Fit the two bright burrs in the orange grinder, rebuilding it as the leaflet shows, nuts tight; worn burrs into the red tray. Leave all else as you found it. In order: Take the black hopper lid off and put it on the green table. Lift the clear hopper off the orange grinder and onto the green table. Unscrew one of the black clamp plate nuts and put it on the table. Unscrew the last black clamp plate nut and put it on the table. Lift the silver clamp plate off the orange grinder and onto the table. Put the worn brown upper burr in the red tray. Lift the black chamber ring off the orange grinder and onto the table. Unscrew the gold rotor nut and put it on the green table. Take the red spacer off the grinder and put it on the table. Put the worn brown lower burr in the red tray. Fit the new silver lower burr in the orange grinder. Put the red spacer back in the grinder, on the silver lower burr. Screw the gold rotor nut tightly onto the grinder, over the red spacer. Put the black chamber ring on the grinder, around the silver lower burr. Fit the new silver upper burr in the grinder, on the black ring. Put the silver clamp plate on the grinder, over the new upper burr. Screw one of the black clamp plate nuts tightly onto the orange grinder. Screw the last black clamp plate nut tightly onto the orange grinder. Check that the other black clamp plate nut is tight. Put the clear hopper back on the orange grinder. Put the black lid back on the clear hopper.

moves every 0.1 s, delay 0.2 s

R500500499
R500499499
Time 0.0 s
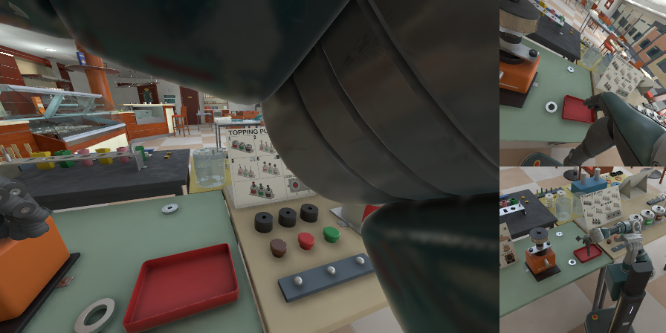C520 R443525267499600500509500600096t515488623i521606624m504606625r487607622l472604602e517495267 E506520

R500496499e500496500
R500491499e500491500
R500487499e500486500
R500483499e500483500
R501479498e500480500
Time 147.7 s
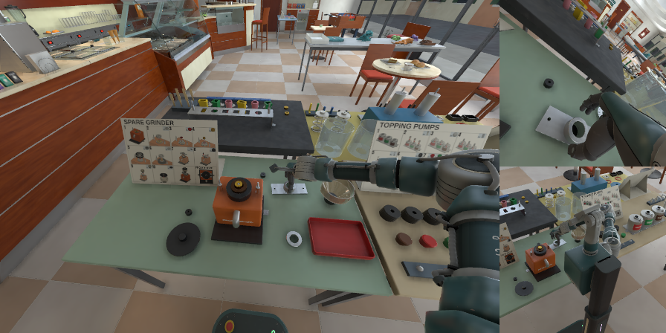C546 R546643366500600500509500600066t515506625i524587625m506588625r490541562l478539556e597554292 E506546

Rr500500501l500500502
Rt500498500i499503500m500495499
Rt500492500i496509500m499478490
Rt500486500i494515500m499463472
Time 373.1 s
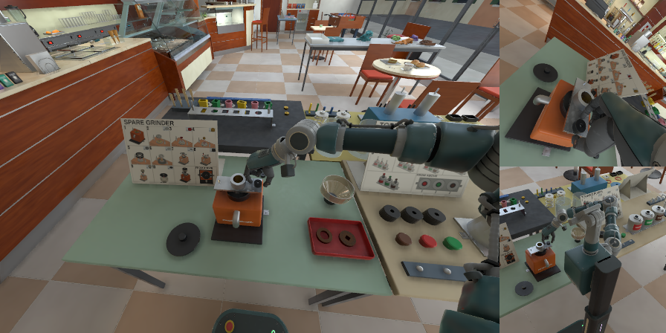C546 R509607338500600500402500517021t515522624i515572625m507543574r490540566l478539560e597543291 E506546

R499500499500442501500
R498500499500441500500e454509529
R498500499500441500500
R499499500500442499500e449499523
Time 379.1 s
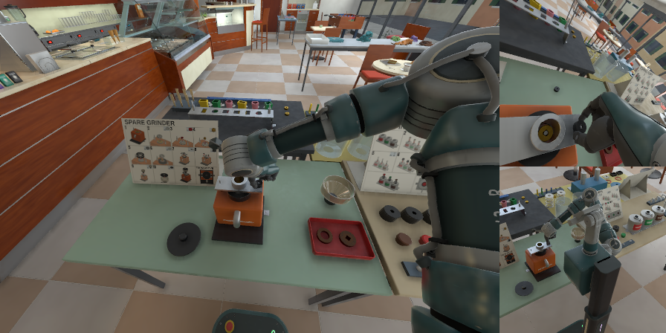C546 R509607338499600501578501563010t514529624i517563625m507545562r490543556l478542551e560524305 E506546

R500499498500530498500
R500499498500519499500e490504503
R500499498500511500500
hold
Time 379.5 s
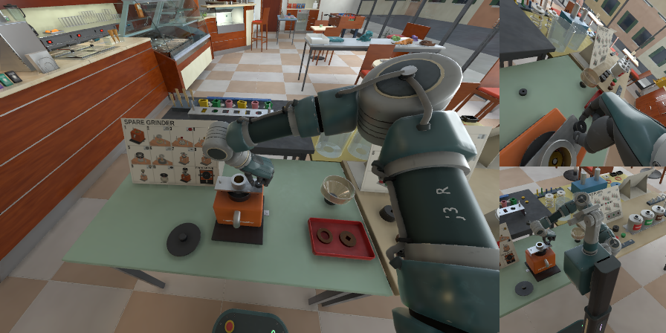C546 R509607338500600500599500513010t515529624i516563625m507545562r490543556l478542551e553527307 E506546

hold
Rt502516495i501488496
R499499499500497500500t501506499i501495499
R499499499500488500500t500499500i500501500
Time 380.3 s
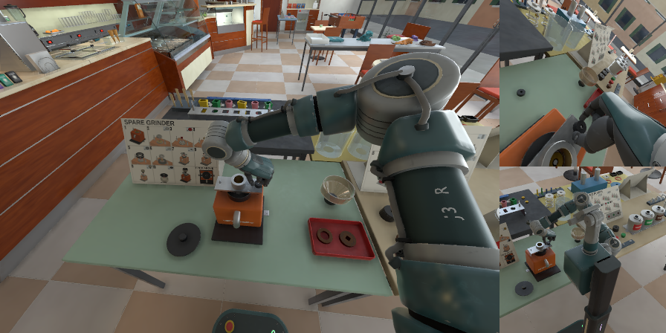C546 R509607338500600500596500529013t516527625i516565625m507545562r490543556l478542551e556525306 E506546

R500499498500442500500t499494500i500506500m500499505r500498503l500499504e540490484
R499500499500442500500m500498507r500497505l500499503
R499500499500442500500t500498500i500503500m500498507r500498506l501498505e549501479
R499500499500441501500m499500506r500500504l500500503e550503475
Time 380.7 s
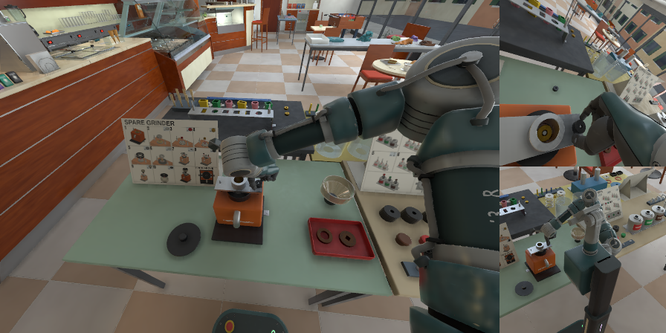C546 R509607338500600500547500588021t515522625i516570625m507545565r490542558l478541553e571521300 E506546

R498499499500443501500t500501500i499501500m499500505r500500504l500500503
R498499499500450501500r500500502l500500502
R499500499500458501500m500500502r500500502e518494484
R499500500500462501500r500500502
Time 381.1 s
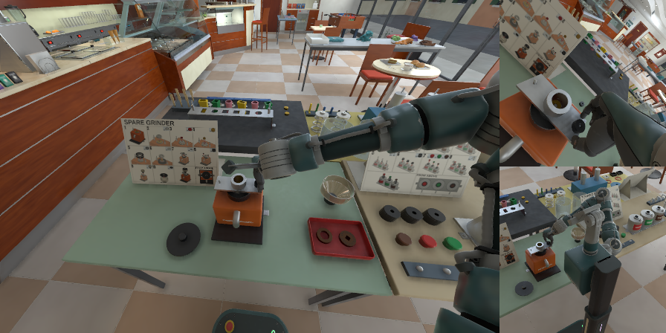C546 R509607338501600500470501595022t515521625i515572625m506543573r490540564l478540557e588522291 E506546

R499499500500467501500l501500501
R499499500500472501500e508506497
R499498500500474501500e517526500
R498499500500474501500l500499501e522543503
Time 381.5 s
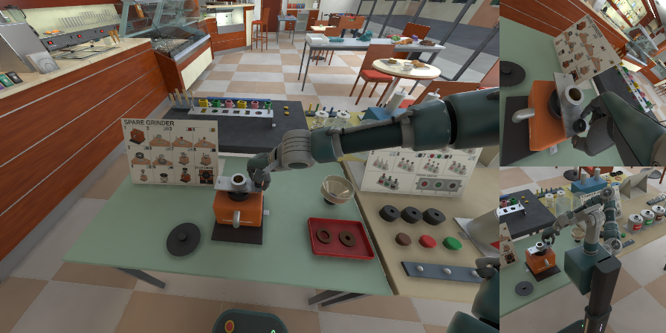C546 R509607338501600500427501568022t515521625i515573625m506543574r490540566l479540558e590519288 E506546

R498500499500471501500e520553505
R498500499500465500500e515562507
R498499499501459500500e504565511
R499500499500453501500
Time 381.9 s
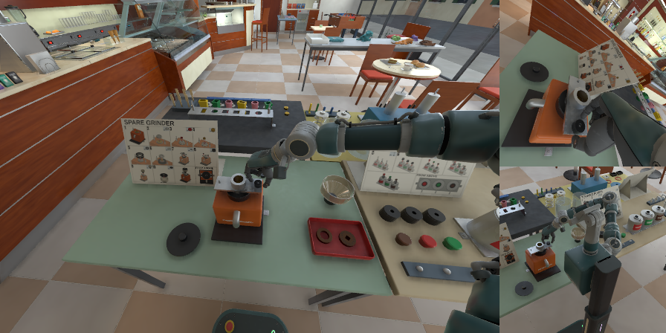C546 R509607338500600500407500536022t515521625i515573625m506543574r490540566l479539560e597538290 E506546

R499500499500447501500
R498499499500443500500
R498499499501441500500
R498500499500441500500e452504527
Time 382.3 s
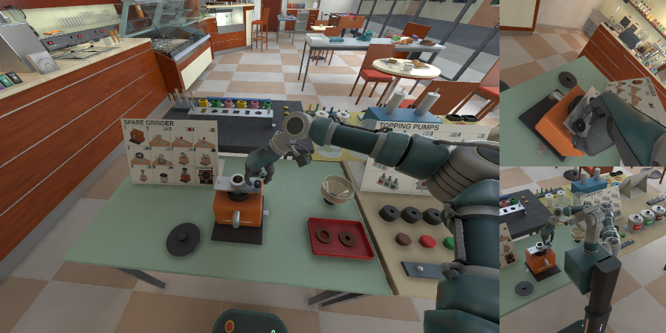C546 R509607338500600500405500469022t515521625i515572625m506543574r490540566l479539560e589554298 E506546

R498500499500441499500e449494525
R498500499501442499500e450490521
R499499500501442499500e452490517
R500499500501441499500e456479512
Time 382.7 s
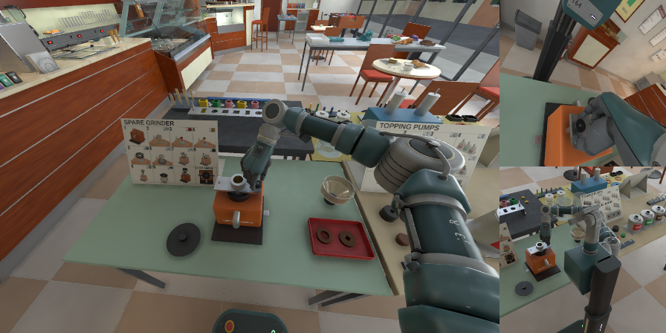C546 R509607337499600500458499409022t515521625i515572625m506543574r490540566l479539560e571554307 E506546

R499500500501441498500e459471508
R499500500502449498500e470475504
R499499499501460498500
R501499500501472499500
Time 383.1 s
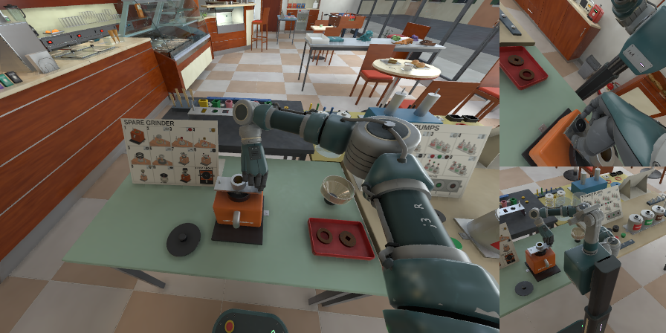C546 R509607337499600499537500407022t515521625i515572625m506543574r490540566l479539560e557546310 E506546

R500499500501482499500
R500500500501491499500
R499500499500496499500
R499500499500499500500
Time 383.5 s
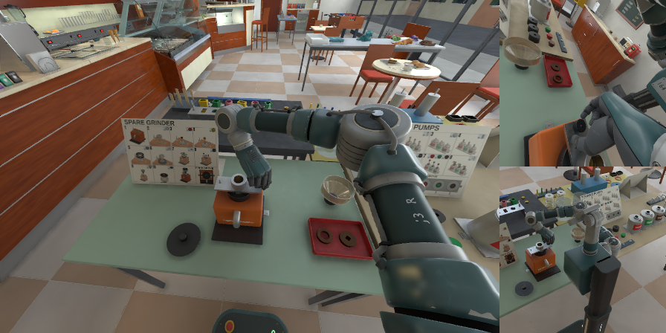C546 R509607337500600500568500426022t515521625i515572625m506543574r490540566l479539560e554544311 E506546

hold
Rt500501500
R499499499t500507500i500494500
Rt500513500i501488500
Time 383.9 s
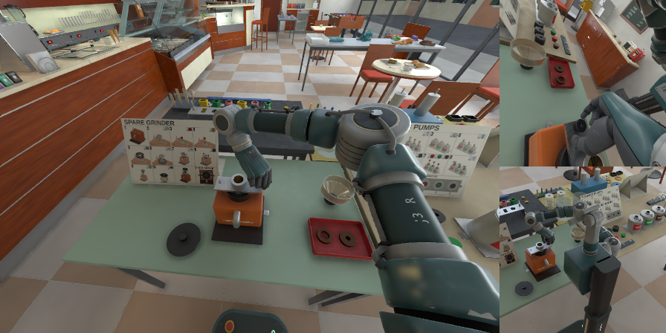C546 R509607337500600500569500428021t515521625i515572625m506543574r490540566l479539560e554544311 E506546

Ri501488500
R499499498t500505499i500496499r500500499
Rt501508497i501491497m500500498r500500498l500501498
Rt501516494i502485494m500500497r500500497l501500497
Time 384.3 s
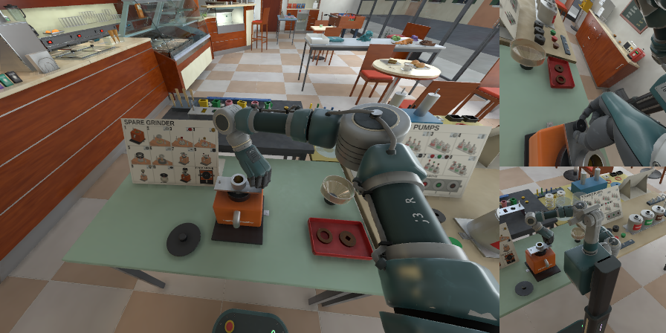C546 R509607337500600500569500428010t515529625i515566626m506543574r490540566l479539560e554544311 E506546

R499499499500507500500t502518494i503483494r500500497
R499499499500519500500t502519494i503482494m500500497r500500497l501501497e502501500
R499499499500534500500m500500497r500500497l501501498
R499499499500547500500m500500497r500500497l500500498
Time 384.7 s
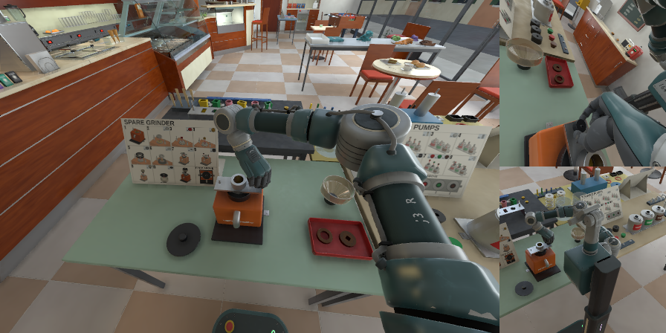C546 R509607337500600500560500420009t515530624i516564625m506544571r490540563l479539556e555545311 E506546

R499499499500555500500m500500497r500500497l500500498e526507495
R499499499500558500500
R499498499500558500500m500500497r500501497l500501498e539501489
R499499499500558500500
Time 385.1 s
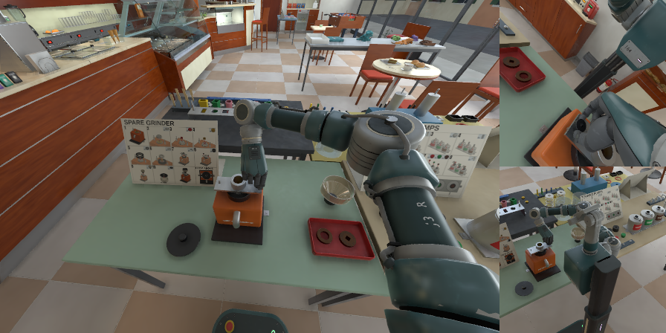C546 R509607337500600500492500400009t515531624i516565625m506544567r490540559l479540554e565547309 E506546

R498498499500558500500m500500497l500501498e547498480
R498499499501558500500m500501498r499501499
R498499499501558500500e544487473
R498499499500558500500
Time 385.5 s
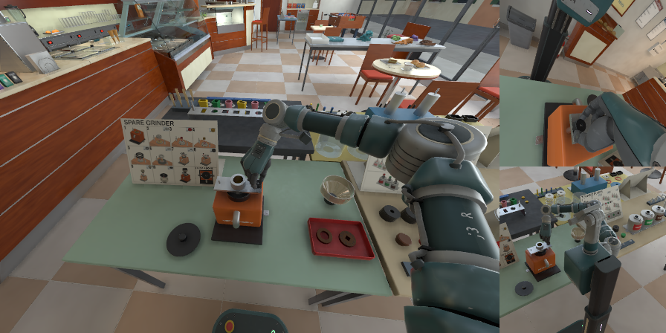C546 R509607337501600500422501438009t515531624i516565625m506544564r490541557l478541552e583546301 E506546

R498499499500555500500m500501499r500501499l500501499
R499499499501549500500e518470479
R499499500501543500500
R499499500501533500500e497461489
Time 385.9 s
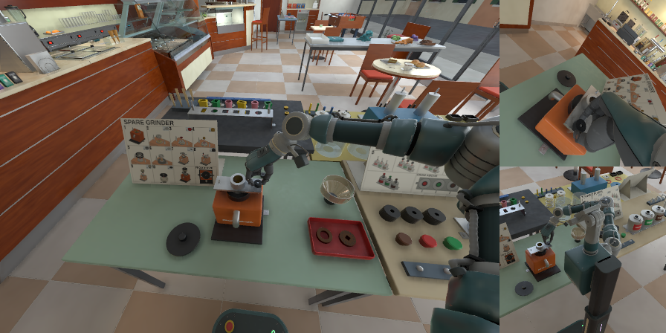C546 R509607337501600500400501509009t515530624i516564625m506545563r490542556l478542551e594536291 E506546

R499499500500523501500
R499499500500517500500
R499499500500515500500
R498500500500515499500e476464498
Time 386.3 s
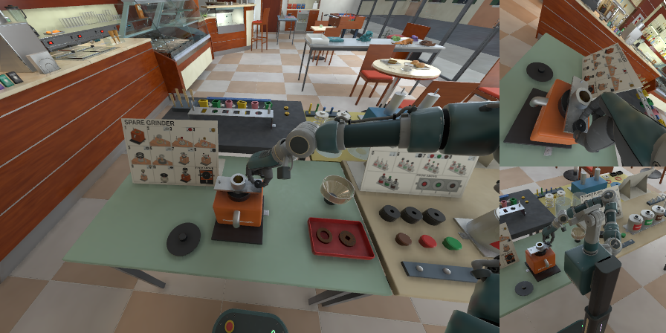C546 R509607338500600500411500545009t515530624i516564625m506545563r490542556l478542551e592523288 E506546

R499500500500515500500e466457497
R500499500501515499500e461457496
R500500500500515499500e469470496
R500500499500516499500e487489499
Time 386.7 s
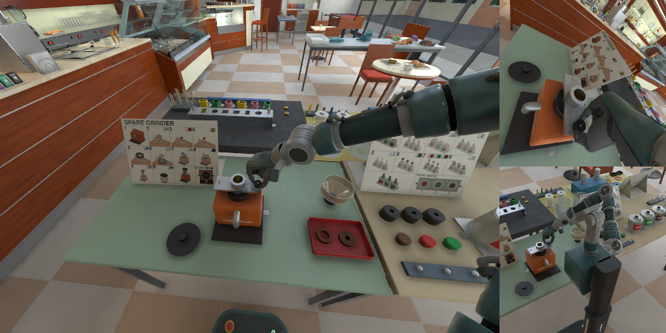C546 R509607338500600500422500562010t516530624i516564625m506545563r490542556l478542551e580507287 E506546

R500500499500518500500
R500500500500520500500e517517504
R500500500500520500500
R499500499501519499500
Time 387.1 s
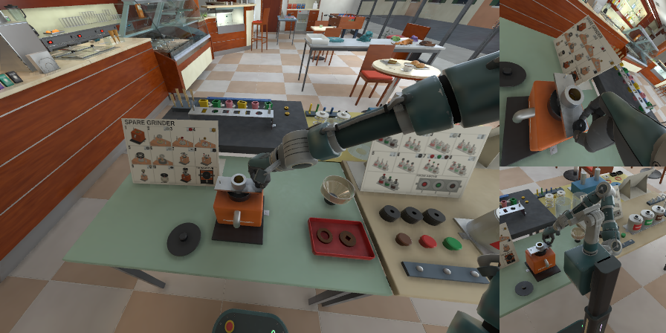C546 R509607338500600500439500579009t516530624i516564625m506545563r490542556l478542551e580508287 E506546

R499499500501521499500
R499500500500533499500e488504511
R499500500500547499500e479510519
R499500500500556499500
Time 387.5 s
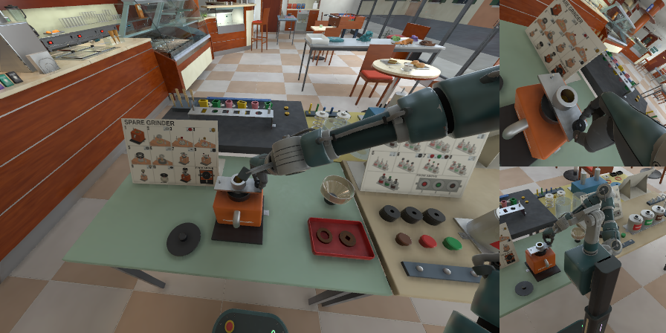C546 R509607338500600500469500595010t516530624i516564625m506545563r490542556l478542551e580511290 E506546

R500500500501559499500
R499499500501559499500e460516524
R499499500500558499500i502485495r500501500e470530525
R500499500500558499500
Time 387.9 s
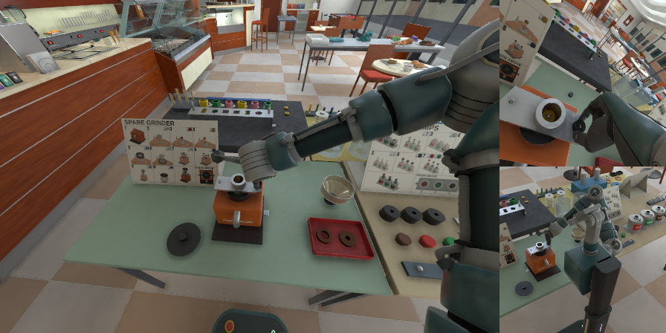C546 R509607338500600501546500589010t515529624i516563625m506545563r490542556l478542551e567516300 E506546

R500499499500557499500
R499499499500549499500e472512510
R499499499499537500500
R499499499499525500500t505520493e486503503
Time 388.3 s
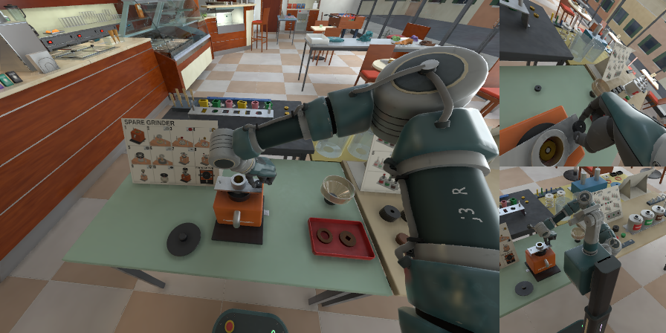C546 R509607338500600501595500531010t513529624i516563625m506545563r490543556l478542551e556525306 E506546

R499499499500515500500
R499499499500508500500
hold
hold
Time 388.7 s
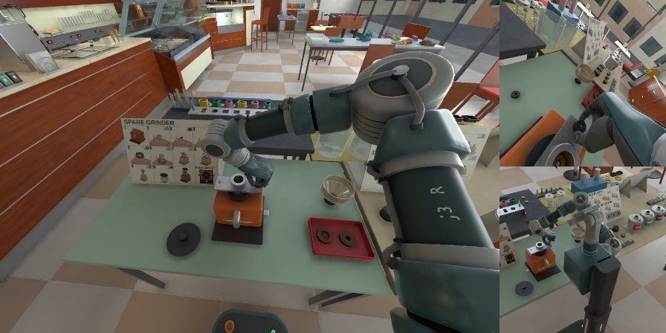C546 R509607337500600500600500506010t514530624i516564625m506545563r490543556l478542551e552526307 E506546

R499499499500499500500t504516495i501487496
R499499499500496500500t501506499i500495499
R500499499500487500500t500499500i500501500
R500499499500477500500t500499500
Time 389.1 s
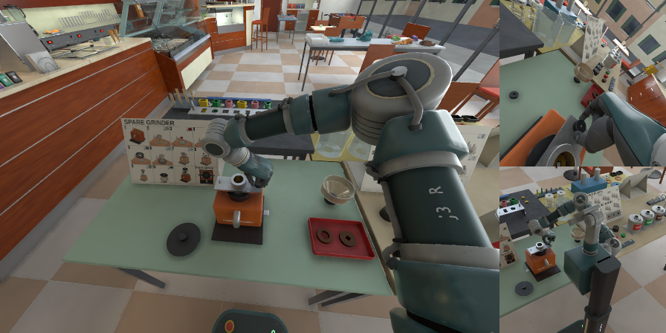C546 R509607337500600500600500508010t515529624i515564625m506545563r490543556l478542551e552526307 E506546

R500499499500462500500t500498500i501502500
R499500498500450500500t499498500i500502500
R499500498500443500500t499495500i500505500m500500501r500500501l500500501e541501491
R500500498500442500500t500494500i500505500m500499505r500498503l500498504
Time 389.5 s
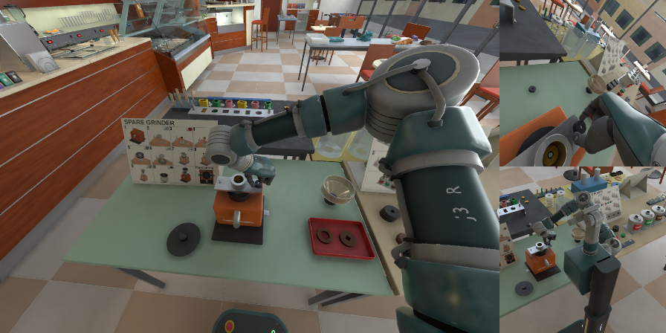C546 R509607338500600500584500554015t515526625i516566625m506545563r490543556l478542551e559523305 E506546

R500501499499442501500t500496500i499504500m500498507r500497504l500499503e551502482
R499500499500442501500m500498508r500497505l500499504
R498500498500441501500i499501500m500500506r500499506e550503475
R498499498500443501500i500501500m500500504l501498504
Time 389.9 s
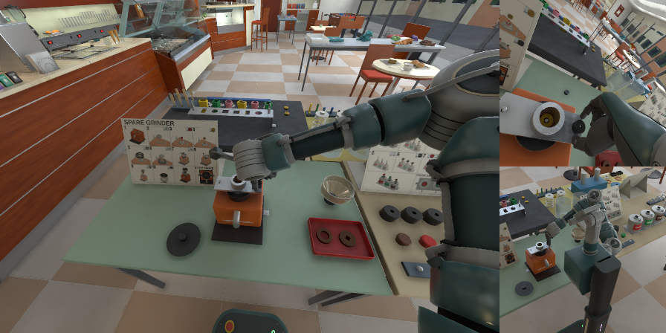C546 R509607338500600500519500598021t514521624i515571625m506543569r490540560l478541554e578524298 E506546

R499499499500450501500r500501503
R499500499500457501500m500500502r500500502l501499503e522499483
R499500499500461501500
R498499499500465501500t501500500
